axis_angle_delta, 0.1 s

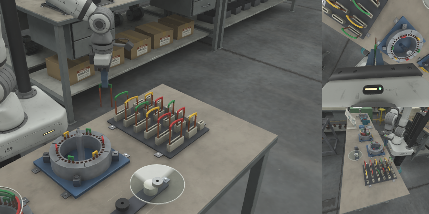R 331 274 1075, -1 0 -100, 73 -68 -1, 4. Camera 1246 -345 1675, -60 59 -54, 68 73 3

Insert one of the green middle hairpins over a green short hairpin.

position: 1.5 -5.2 -0.9; rotation: -0.06 -0.08 -0.99 7.0; gripper: 0.0
